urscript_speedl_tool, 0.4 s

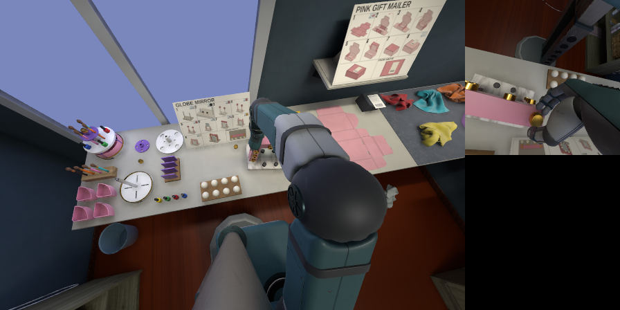R 120 630 347, 24 80 55, -32 60 -73, 33, tips 15 22 124, 24 70 125, 6 70 126. Base. Head 80 67. Camera 913, 0 92 39, 100 0 0

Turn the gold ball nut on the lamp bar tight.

speedl(in_tool([0.006, 0.002, 0.003, 0.00, -0.44, -0.58]), a=5)
rq_move(166)
set_thumb([0.000, 0.000, 0.000])
set_index([0.000, 0.000, 0.000])
set_middle([0.000, 0.000, 0.000])
set_base([0.000, 0.000, 0.000])
set_head([0.00, 0.00])
